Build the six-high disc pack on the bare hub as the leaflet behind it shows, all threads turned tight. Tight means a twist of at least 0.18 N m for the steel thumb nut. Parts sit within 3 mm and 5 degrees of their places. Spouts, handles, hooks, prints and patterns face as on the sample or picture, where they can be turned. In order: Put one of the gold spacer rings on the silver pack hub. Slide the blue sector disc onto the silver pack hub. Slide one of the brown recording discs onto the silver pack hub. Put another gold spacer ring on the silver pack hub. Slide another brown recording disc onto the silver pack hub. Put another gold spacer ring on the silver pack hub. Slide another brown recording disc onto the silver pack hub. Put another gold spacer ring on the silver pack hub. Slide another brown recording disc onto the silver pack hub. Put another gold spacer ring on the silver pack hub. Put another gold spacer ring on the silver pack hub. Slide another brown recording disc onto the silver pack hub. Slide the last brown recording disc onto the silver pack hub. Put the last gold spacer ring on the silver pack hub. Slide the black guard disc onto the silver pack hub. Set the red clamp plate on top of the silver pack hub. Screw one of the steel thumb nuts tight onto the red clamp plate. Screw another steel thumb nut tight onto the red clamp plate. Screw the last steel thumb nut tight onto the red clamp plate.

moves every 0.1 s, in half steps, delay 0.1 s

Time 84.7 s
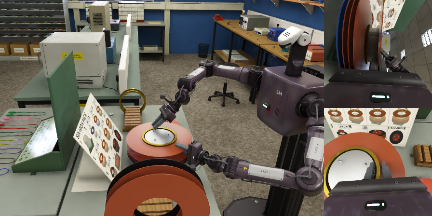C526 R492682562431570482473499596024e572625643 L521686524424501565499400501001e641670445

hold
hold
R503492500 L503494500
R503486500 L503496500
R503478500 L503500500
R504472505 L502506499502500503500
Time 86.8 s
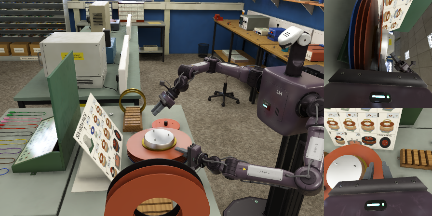C526 R491670577431570481473499596024e579622653 L520692525424508565494400505001e640671445

hold
hold
hold
hold
hold
R501498504503500500500 L511498492
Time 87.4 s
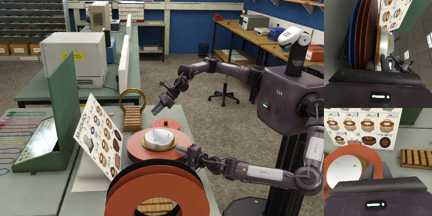C526 R491670577431570481473499596024e579622653 L520692524424506565495400504016e640671445

R497500510508500501500 L522498483
R489500523520500503500 L534498472
R483500535530500503500 L544498462
R479500545532502503500e483484478 L555504454e547480465
R474500552535502504500 L562508446
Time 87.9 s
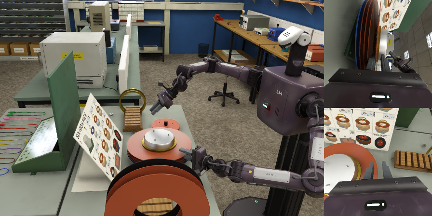C526 R488670582430571491473486595024e577621651 L527692519424507565495400504016e647670441

R472500556538500504500 L555500440492500499500
R471502559538500504500 L541490435483500498500
R468502561535502504500 L526478434476502498500
R466502562535502504500 L516466431469502498500
R466502562536502505500 L509456428465502496500
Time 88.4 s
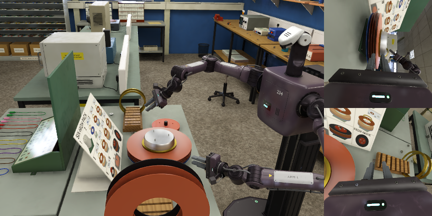C526 R479671598428568516475453585024e574619647 L539691502424515564494401516015e660659430

R468500564536502505500e490496483 L505450426465502496500
R469500563535502504500e489494481 L502446426463502497500
R469498563536502505500e490498483 L501444427462504496500
R468500564536500505500e492498486 L498440424462502496500
R468500564535500504500 L497440422462502496500
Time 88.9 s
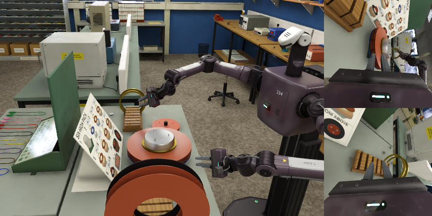C526 R469672615426555539479426564024e572618643 L540677482427538556491413548015e665643424

R469498563535502504500 L498440424462502496500
R468498561536502505500 L496438424462502496500
R470498560536500505500 L496438424462502496500
R471498559537500503500 L496440424462502496500e466464501
R473496557535502504500 L497440425462502496500
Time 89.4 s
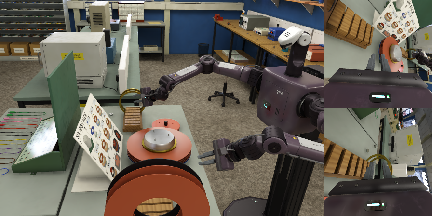C526 R459672632424536555482408535024e570618640 L539661460429559539490436576015e662633423

R473496555535500504500 L497438422462502496500
R478496554534500505500 L494440422462502496500
R483496550531500505500 L494442425462502496500
R488496544520500503500e494520492 L494446428464502495500e460452510
R495496536508500501500e501518504 L492448429464502495500e470438513
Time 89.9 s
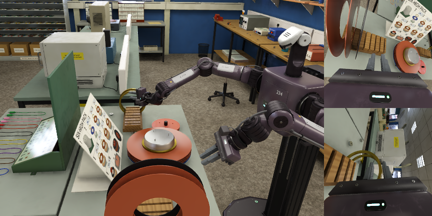C526 R452672648424513564486401503024e567621635 L537644439432572517490468594015e652623424

R501498534503500500500e503514508 L489454431465502496500e469440515
R502498526e502512506 L485464436468502497500e469446518
R501498519e502512503 L475486446473500497500e466464518
R503498510500500500500e500508500 L465508456479500498500
R504498505e498506497 L453540473489500498500
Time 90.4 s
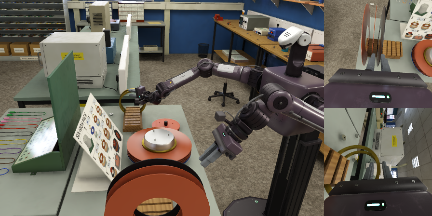C526 R450672656424510564486401499024e569623638 L532634421436576496491498600015e645609428

Re498506494 L445560486
L450562493
L459552495
L472538499
L483524500
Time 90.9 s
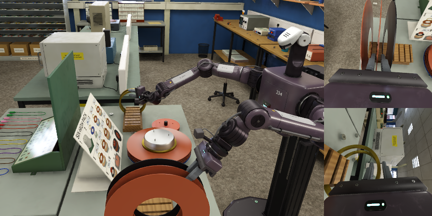C526 R450672656424510564486401499024e569623639 L518648416437577492492503600015e634612432

R503496500 L494510499
hold
hold
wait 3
L502500503
hold
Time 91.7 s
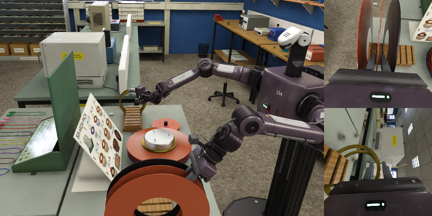C526 R450672656424510564486401499024e569623639 L516652416436577492491503600015e632613433

hold
hold
R504498499501500502476 L503500500500500500484
hold
R503498500500500500500
hold
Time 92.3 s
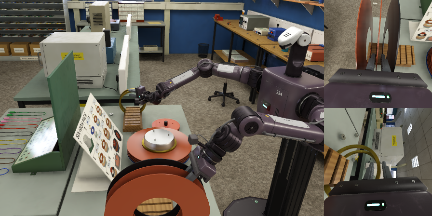C526 R450672656424510565486401499017e569623639 L515652416436577492491503600015e632613433

hold
hold
L504498505
hold
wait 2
R504490502 L502486506
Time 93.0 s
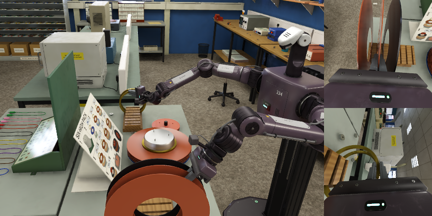C526 R450671656424509565487401499009e569623639 L516652415436577492491503600001e632613433

R504478502 L502472506
R504458502 L503450508
R506444501 L505432506
R507438500498500501500 L506416505
R508438497497500500500 L507410502
